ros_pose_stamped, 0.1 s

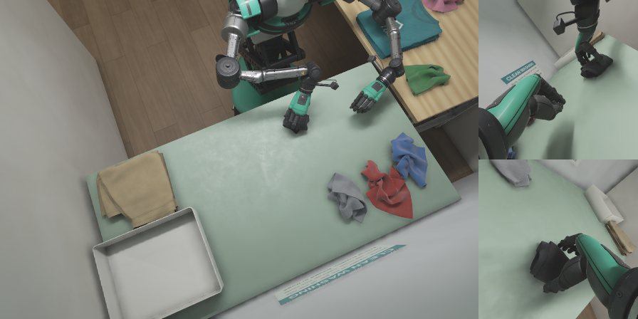R 544 -140 47, 2 -3 -100, 72 -69 4, 89, tips 15 -5 125, 21 99 125, 4 99 125, -12 100 122, -27 97 106. L 608 88 77, 19 -53 -83, -28 78 -56, 0, tips 12 -43 123, 22 -50 125, 3 -51 125, -12 -50 122, -27 -53 109. Base. Camera 944 -578 1206, -27 10 -96, 40 92 -2
right_pose: {position: {x: 0.5441, y: -0.1404, z: 0.0465}, orientation: {x: 0.920, y: 0.391, z: 0.006, w: 0.017}}
right_gripper: {position: 0.0893}
right_thumb: {thumb_x: 0.0153, thumb_y: -0.0054, thumb_z: 0.1245}
right_index: {index_x: 0.0211, index_y: 0.0988, index_z: 0.1253}
right_middle: {middle_x: 0.0041, middle_y: 0.0990, middle_z: 0.1252}
right_ring: {ring_x: -0.0122, ring_y: 0.0996, ring_z: 0.1219}
right_little: {little_x: -0.0272, little_y: 0.0966, little_z: 0.1062}
left_pose: {position: {x: 0.6083, y: 0.0875, z: 0.0770}, orientation: {x: -0.164, y: 0.941, z: -0.292, w: 0.049}}
left_gripper: {position: 0.0000}
left_thumb: {thumb_x: 0.0124, thumb_y: -0.0429, thumb_z: 0.1225}
left_index: {index_x: 0.0220, index_y: -0.0496, index_z: 0.1254}
left_middle: {middle_x: 0.0034, middle_y: -0.0510, middle_z: 0.1252}
left_ring: {ring_x: -0.0124, ring_y: -0.0505, ring_z: 0.1219}
left_little: {little_x: -0.0272, little_y: -0.0527, little_z: 0.1087}
base: {forward: 0.0000, left: 0.0000, turn_left: 0.000}

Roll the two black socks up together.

right_pose: {position: {x: 0.5431, y: -0.1405, z: 0.0228}, orientation: {x: 0.922, y: 0.387, z: 0.005, w: 0.016}}
right_gripper: {position: 0.0882}
right_thumb: {thumb_x: 0.0152, thumb_y: -0.0043, thumb_z: 0.1245}
right_index: {index_x: 0.0211, index_y: 0.0978, index_z: 0.1253}
right_middle: {middle_x: 0.0041, middle_y: 0.0975, middle_z: 0.1252}
right_ring: {ring_x: -0.0120, ring_y: 0.0992, ring_z: 0.1219}
right_little: {little_x: -0.0280, little_y: 0.0992, little_z: 0.1049}
left_pose: {position: {x: 0.6084, y: 0.0874, z: 0.0771}, orientation: {x: -0.164, y: 0.941, z: -0.292, w: 0.050}}
left_thumb: {thumb_x: 0.0120, thumb_y: -0.0445, thumb_z: 0.1223}
left_index: {index_x: 0.0219, index_y: -0.0490, index_z: 0.1259}
left_middle: {middle_x: 0.0038, middle_y: -0.0507, middle_z: 0.1255}
